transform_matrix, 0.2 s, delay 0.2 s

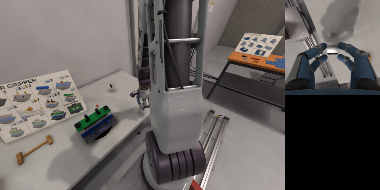R 563 -209 71, 0 0 -100, 97 -26 0, 28, tips 19 -22 147, 18 22 147, -18 22 147, -18 -23 146. Base. Camera 258 129 564, 51 -54 -66, -73 -69 0
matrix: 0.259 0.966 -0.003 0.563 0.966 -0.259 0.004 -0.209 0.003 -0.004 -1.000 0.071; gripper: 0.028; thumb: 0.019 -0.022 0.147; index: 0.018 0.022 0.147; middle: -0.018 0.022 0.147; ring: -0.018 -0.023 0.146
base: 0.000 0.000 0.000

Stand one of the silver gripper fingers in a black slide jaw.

gripper: 0.008; thumb: 0.019 -0.005 0.140; index: 0.018 -0.003 0.136; middle: -0.018 -0.003 0.136; ring: -0.018 0.001 0.137
